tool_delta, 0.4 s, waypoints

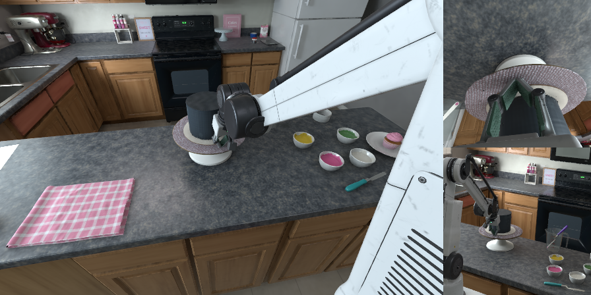R -2 473 578, -13 93 35, -94 -1 -33, 0. Base. Camera 614, 0 65 76, 100 0 0

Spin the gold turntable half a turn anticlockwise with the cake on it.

R465416515485501498501 B500500500
